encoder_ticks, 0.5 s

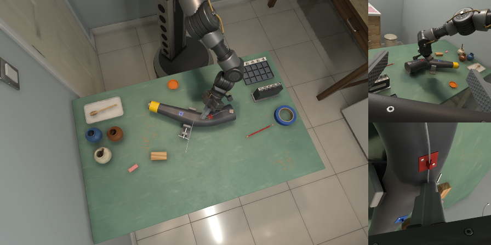R joints 69 26 -124 43 -64 -24 -122, 569 -559 106, 5 -68 -73, 88 -32 35, 0. L joints 42 50 -41 140 -34 -9 -102, 420 70 503, 29 -95 -14, -96 -29 -2, 110. Torso joints 933. Camera 697 -897 1089, -17 24 -95, 77 64 2
2838,2348,634,2538,1323,1779,656,0,2531,2620,1576,3643,1666,1948,892,110,933

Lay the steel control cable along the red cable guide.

2846,2355,635,2559,1316,1774,661,15,2531,2620,1576,3644,1666,1948,892,110,933
